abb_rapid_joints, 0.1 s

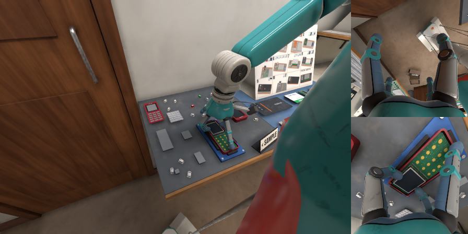R joints 34 76 -81 121 53 -58 -3, 252 -372 824, -4 -1 -100, 41 91 -2, 38, tips 0 -26 111, 90 0 114, 0 25 112, -90 0 113. L joints 85 54 -58 99 -81 104 -25, 452 200 1199, 0 0 -100, 0 -100 0, 126, tips 0 73 123, 73 0 123, 0 -73 123, -73 0 123. Torso joints 563. Base. Head -45 43. Camera 135 -59 1163, 52 -52 -68, -71 -71 0
T_ROB_R: MoveAbsJ [33.6,76.0,-81.1,121.1,53.2,-57.6,-2.8], vmax, fine, tool0;
T_ROB_R: g_MoveTo 38.3;
T_ROB_R: Set_thumb [0.0,-26.4,111.4];
T_ROB_R: Set_index [90.2,0.0,113.7];
T_ROB_R: Set_middle [0.0,25.2,111.8];
T_ROB_R: Set_ring [-90.1,0.0,113.0];
T_ROB_L: MoveAbsJ [85.0,54.0,-58.0,99.3,-81.1,103.8,-25.4], vmax, fine, tool0;
T_ROB_L: g_MoveTo 126.1;
T_ROB_L: Set_thumb [0.0,72.7,123.1];
T_ROB_L: Set_index [72.8,0.0,123.1];
T_ROB_L: Set_middle [0.0,-72.8,123.1];
T_ROB_L: Set_ring [-72.8,0.0,123.1];
Set_torso [563.3];
Set_base [0.0,0.0,0.0];
Set_head [-44.9,43.0];

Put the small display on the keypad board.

T_ROB_R: MoveAbsJ [32.9,76.8,-80.8,121.1,53.1,-55.3,-3.4], vmax, fine, tool0;
T_ROB_R: g_MoveTo 34.4;
T_ROB_R: Set_thumb [0.0,-25.4,111.4];
T_ROB_R: Set_index [91.7,0.0,112.7];
T_ROB_R: Set_middle [0.0,22.5,110.3];
T_ROB_R: Set_ring [-90.1,0.0,114.0];
Set_base [0.1,0.0,0.0];
